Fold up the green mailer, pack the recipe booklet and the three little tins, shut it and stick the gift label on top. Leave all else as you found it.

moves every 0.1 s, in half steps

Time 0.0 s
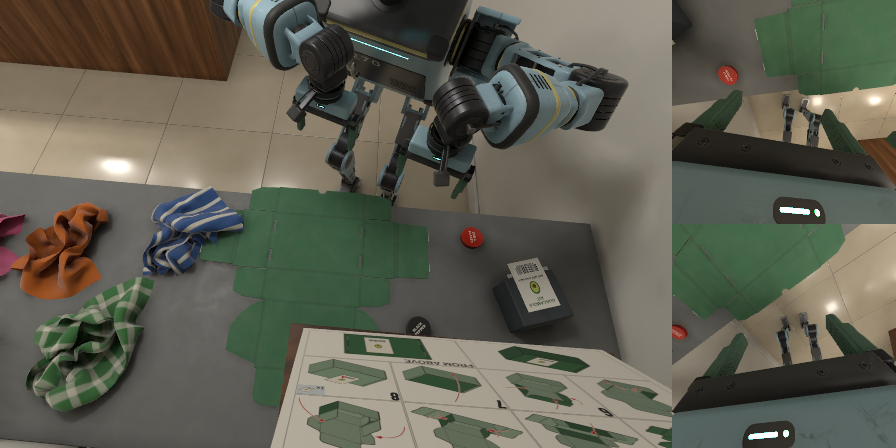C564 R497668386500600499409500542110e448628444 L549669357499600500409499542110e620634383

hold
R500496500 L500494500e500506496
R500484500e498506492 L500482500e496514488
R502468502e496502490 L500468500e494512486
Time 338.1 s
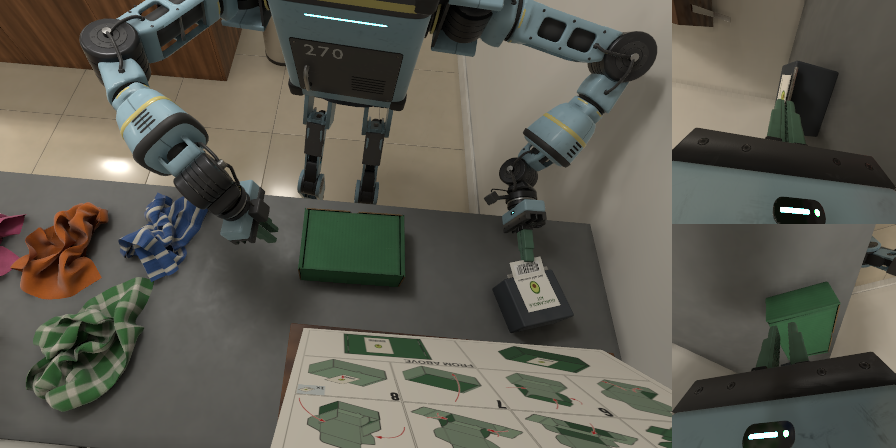C564 R471685333542591497507500600013e401628395 L614704328496514401497599514000e652640421

L500488500
L500492498
L500496500
L500486500
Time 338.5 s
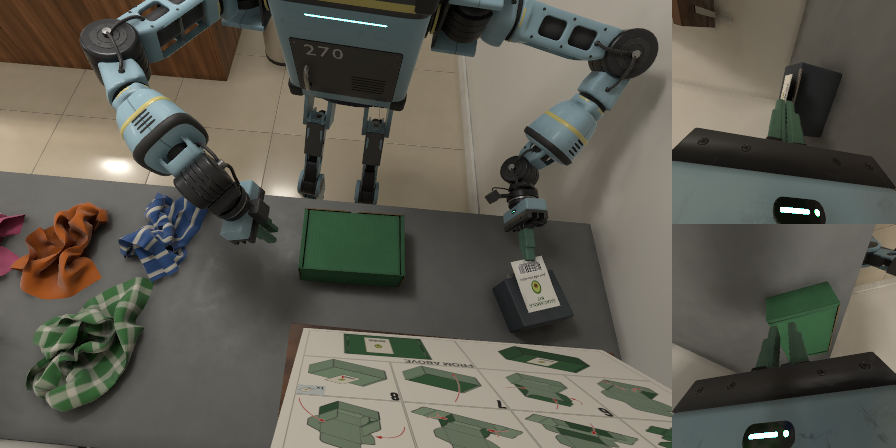C564 R471685333542591497507500600013e401628395 L614702328496514401497599514000e653640422

L500472500
L494454501
L490446500
L490462500
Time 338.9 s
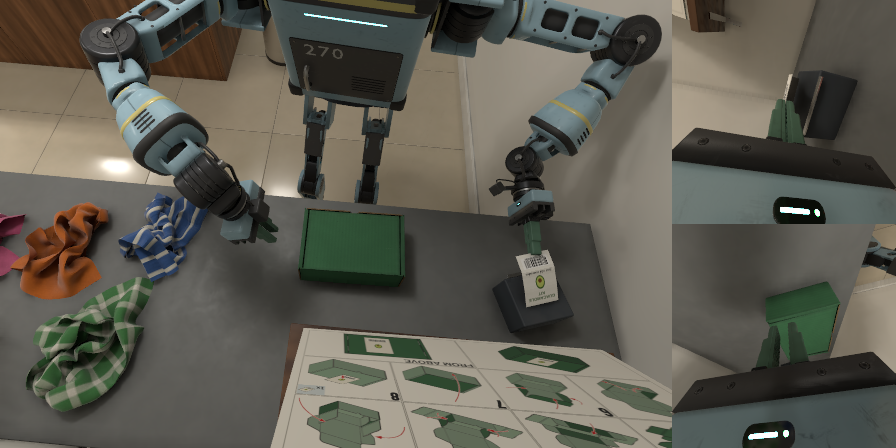C564 R471685333542591497507500600013e401628395 L612692328496514401497599514000e654637428

hold
hold
hold
hold
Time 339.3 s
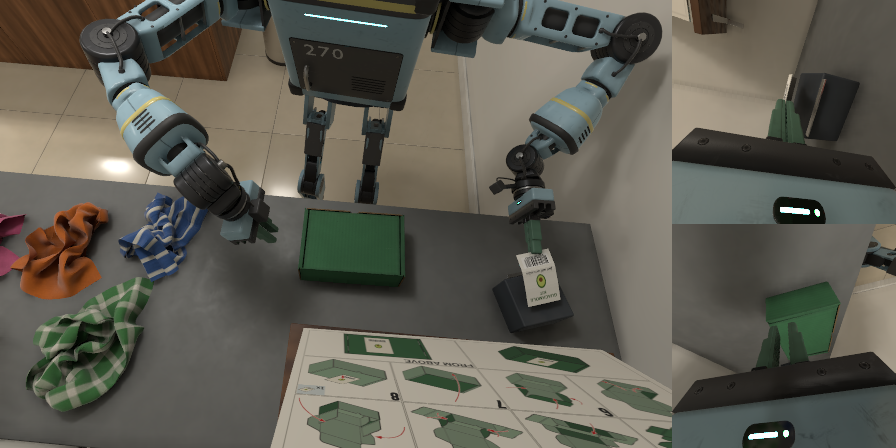C564 R471685333542591497507500600013e401628395 L612692328496514401497599514000e654637429

hold
L456488496500502500500
L411476497502506500500
L387482503502508501500
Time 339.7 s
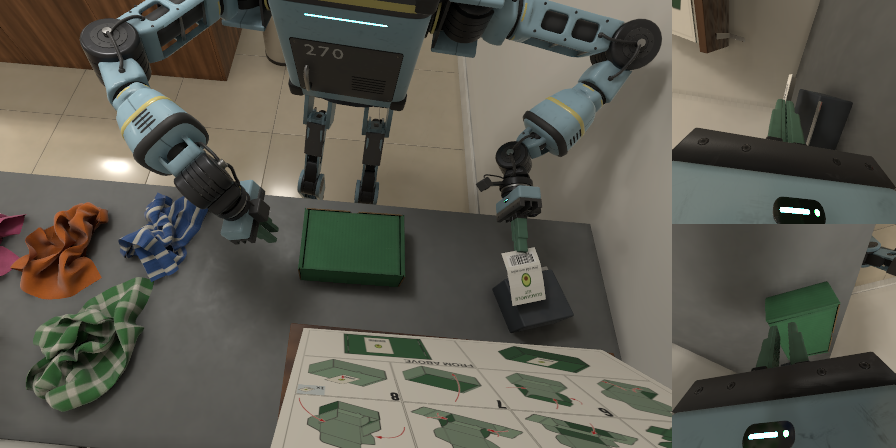C564 R471685333542591497507500600013e401628395 L600689328494514401497599515000e653638425

L386494514502508501500
L387500519502508500500
L390502521502508500500e468522421
L390500521502508501500e459522415
